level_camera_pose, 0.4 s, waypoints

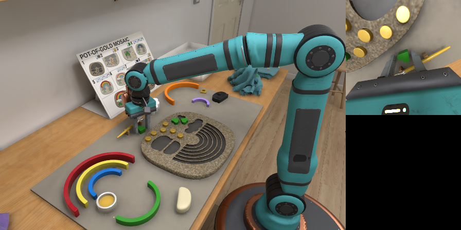R -111 615 804, -1 100 -1, -82 -1 -57, 42. Camera 645, 1 57 82, 100 -2 0
R472654451499600499418499443042

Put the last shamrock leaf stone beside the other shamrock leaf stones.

R472654451499600499418499443000
